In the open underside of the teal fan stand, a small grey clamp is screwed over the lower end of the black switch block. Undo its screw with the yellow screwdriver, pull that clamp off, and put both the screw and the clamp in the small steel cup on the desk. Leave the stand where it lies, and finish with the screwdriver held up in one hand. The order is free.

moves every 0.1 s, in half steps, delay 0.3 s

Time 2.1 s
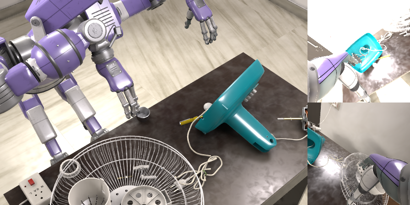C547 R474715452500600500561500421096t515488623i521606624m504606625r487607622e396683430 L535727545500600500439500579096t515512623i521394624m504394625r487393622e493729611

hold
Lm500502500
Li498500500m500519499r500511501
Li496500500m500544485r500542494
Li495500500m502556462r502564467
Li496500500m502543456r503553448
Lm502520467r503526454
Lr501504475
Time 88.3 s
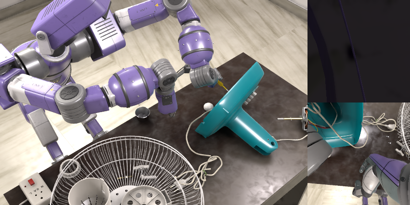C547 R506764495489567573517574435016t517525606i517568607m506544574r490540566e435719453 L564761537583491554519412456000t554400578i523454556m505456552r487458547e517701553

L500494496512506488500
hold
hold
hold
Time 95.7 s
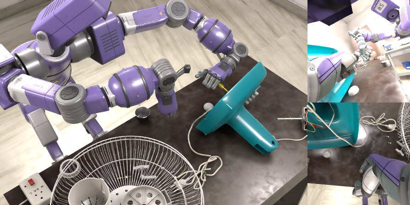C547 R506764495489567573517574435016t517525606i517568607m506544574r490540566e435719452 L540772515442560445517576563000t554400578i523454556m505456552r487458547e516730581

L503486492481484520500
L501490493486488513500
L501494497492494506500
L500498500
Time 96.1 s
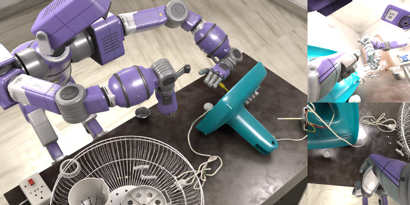C547 R506764495489567573517574435016t517525606i517568607m506544574r490540566e435719452 L540768512441540430496586552000t554400578i523454556m505456552r487458547e516732583

hold
hold
L504490498500496509500
L506482495500494520500
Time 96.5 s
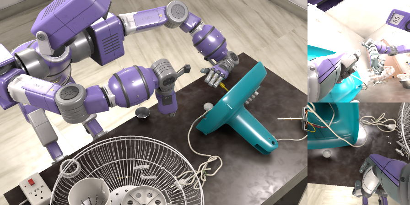C547 R506764495489567573517574435016t517525606i517568607m506544574r490540566e435719452 L540767511442536427493587548000t554400578i523454556m505456552r487458547e516732583

L508478494499492522500
L510478493499490522500
L510478493499490522500
L510480493498490521500
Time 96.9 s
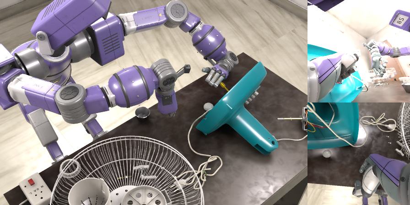C547 R506764495489567573517574435016t517525606i517568607m506544574r490540566e435719452 L541764510441529425482586548000t554400578i523454556m505456552r487458547e515732585

L507488497500494513500
L502496499
hold
hold
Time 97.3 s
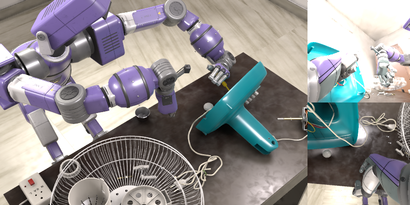C547 R506764495489567573517574435016t517525606i517568607m506544574r490540566e435719452 L543760509442521422467582546000t554400578i523454556m505456552r487458547e513732587

hold
L494510507503508488500
L490520511506516475500
L488524512506518471500
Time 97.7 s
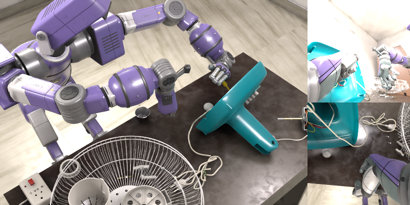C547 R506764495489567573517574435016t517525606i517568607m506544574r490540566e435719452 L543759509441521422467582547000t554400578i523454556m505456552r487458547e513732587

L489526514508518470500e508502483
L491528513507518468500e508504483
L492526512507516468500
L493514508506510480500
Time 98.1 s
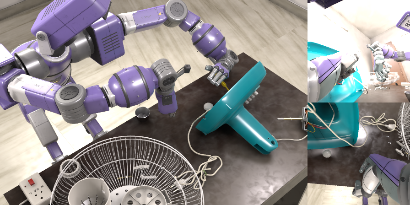C547 R506764495489567573517574435016t517525606i517568607m506544574r490540566e435719452 L540765512438536430490584553000t554400578i523454556m505456552r487458547e515732583

L492500506
L491498509503502497500
L492500512506506493500
L497512517519516478500
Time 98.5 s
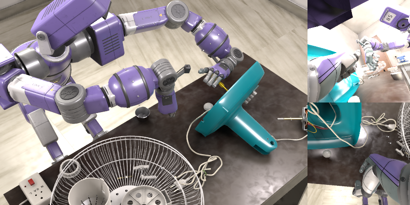C547 R506764495489567573517574435016t517525606i517568607m506544574r490540566e435719452 L539768514439548437506582556000t554400578i523454556m505456552r487458547e516732583

L501524522533526463500
L506532528549536444500
L513538538562544429500
L524532542567546425500
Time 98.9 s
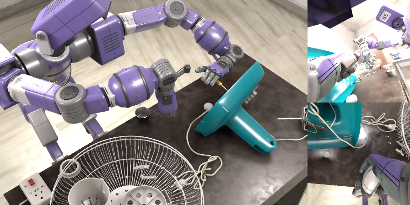C547 R506764495489567573517574435016t517525606i517568607m506544574r490540566e435719452 L538771517441560446520575563000t554400578i523454556m505456552r487458547e515730583

L533524542570544423500
L536510540574542426500e504472489
L540494539576542427500
L539480532578542431500
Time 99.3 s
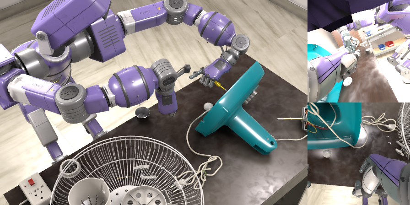C547 R506764496489567573517574435016t517525606i517568607m506544574r490540566e435719453 L543779527472596497567522571000t554400578i523454556m505456552r487458547e516723582

L539470526581542432500
L534462517579542433500
L532458512577542433500
L530458499575546430500e503446430
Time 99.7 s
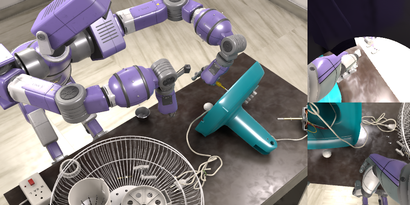C547 R506764496489567573517574435016t517525606i517568607m506544574r490540566e435719453 L553777537530581550577448538000t554400578i523454556m505456552r487458547e517715576

L527462492571546430500e498438410
L519466489561540437500e492440402
L511474490551534443500e494466410
L505484491536524459500e497490437
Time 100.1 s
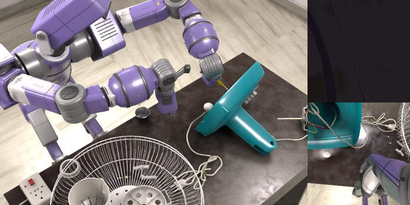C547 R506764495489567573517574435016t517525606i517568607m506544574r490540566e435719453 L563766539576520562542412478000t554400578i523454556m505456552r487458547e518704561

L501490493523516474500
L500494496513508485500
L499498498505504496500
hold
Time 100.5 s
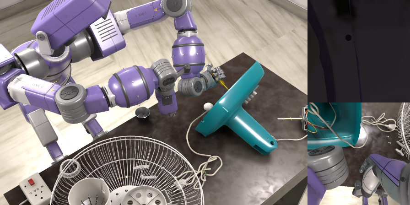C547 R506764495489567573517574435016t517525606i517568607m506544574r490540566e435719453 L566758536586469541498418443000t554400578i523454556m505456552r487458547e517700547

hold
hold
hold
L502494495508498507500
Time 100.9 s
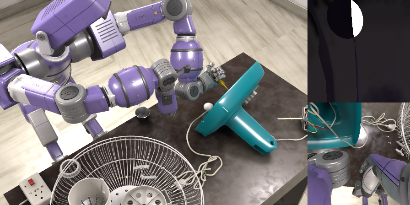C547 R506764495489567573517574435016t517525606i517568607m506544574r490540566e435719452 L565758536586467538495419441000t554400578i523454556m505456552r487458547e517700546

L506488489515496513500
L505490491513498509500
L503498497
L502502499501500502500
hold
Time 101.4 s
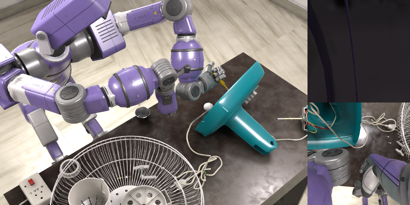C547 R506764495489567573517574435016t517525606i517568607m506544574r490540566e435719452 L566756534587469538501423436000t554400578i523454556m505456552r487458547e516699544

L502500499
L502500499
L501500497
hold
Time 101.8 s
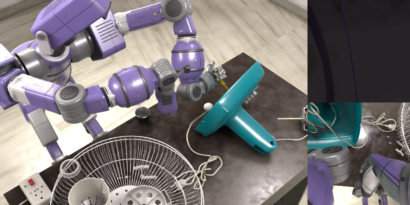C547 R506764496489567573517574435016t517525606i517568607m506544574r490540566e435719452 L567757534588470537502424435000t554400578i523454556m505456552r487458547e516699543

hold
L502500499
hold
L502502499
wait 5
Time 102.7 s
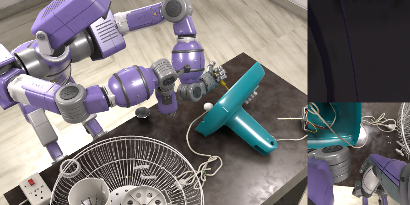C547 R506764496489567573517574435016t517525606i517568607m506544574r490540566e435719452 L567757534588470537501424435000t554400578i523454556m505456552r487458547e516700543

L499498498
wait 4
L502498499
hold
hold
L499500498
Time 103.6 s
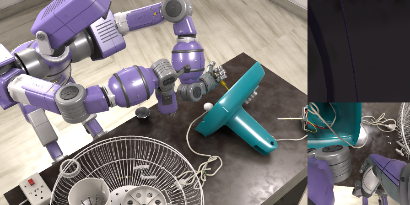C547 R506764495489567573517574435016t517525606i517568607m506544574r490540566e435719452 L567756533588470537502424435000t554400578i523454556m505456552r487458547e516699543

L501500497
hold
hold
L502502499
hold
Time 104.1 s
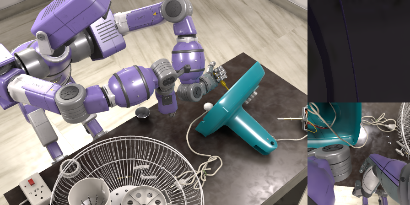C547 R506764495489567573517574435016t517525606i517568607m506544574r490540566e435719452 L567756533588470537502424435000t554400578i523454556m505456552r487458547e516700543

hold
hold
L499504503495496504500
L500508504489492510500
L499512507481486516500
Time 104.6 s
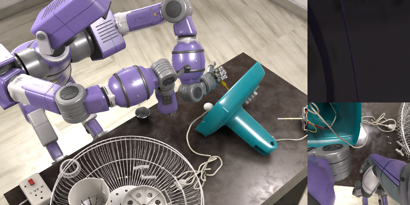C547 R506764496489567573517574435016t517525606i517568607m506544574r490540566e435719452 L567756533588470537502424435000t554400578i523454556m505456552r487458547e516700543

L497514508475484518500
L497516508474484521500
L495516509475482523500
L494518507475482523500
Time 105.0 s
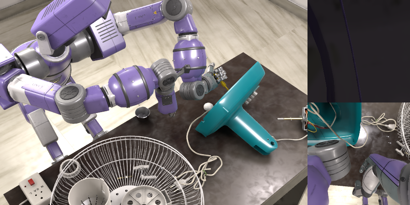C547 R506764495489567573517574435016t517525606i517568607m506544574r490540566e435719452 L567759535587484547515418445000t554400578i523454556m505456552r487458547e517700547

L494518505474482521500
L494516505473484522500
L493516503473484523500
L492518502473482523500
